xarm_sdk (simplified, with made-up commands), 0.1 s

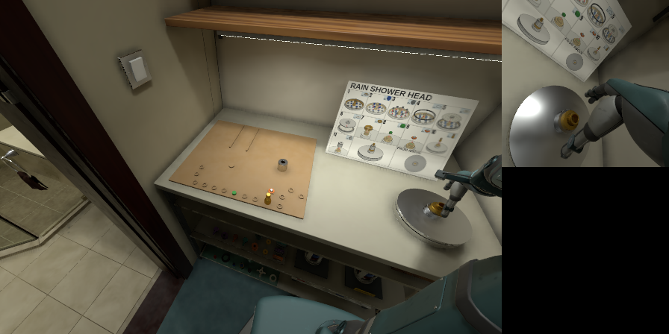R 479 -289 104, -5 -9 -99, 88 -47 0, 96, tips 15 -12 123, 23 106 124, 6 100 126. Base. Camera 18 193 581, 68 17 -71, 24 -97 0
arm.set_servo_cartesian([479.4, -288.9, 103.9, 179.9, 5.9, 62.1])
arm.set_gripper_position(850)
arm.move_thumb(15.0, -11.9, 123.1)
arm.move_index(23.4, 105.9, 124.2)
arm.move_middle(5.9, 100.1, 126.1)
base.move(0.0, 0.0, 0.0)

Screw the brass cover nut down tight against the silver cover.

arm.set_servo_cartesian([479.4, -288.9, 104.2, 180.0, 6.0, 62.0])
arm.move_thumb(15.1, -12.4, 123.2)
arm.move_index(23.6, 105.9, 124.3)
arm.move_middle(6.6, 105.6, 125.2)
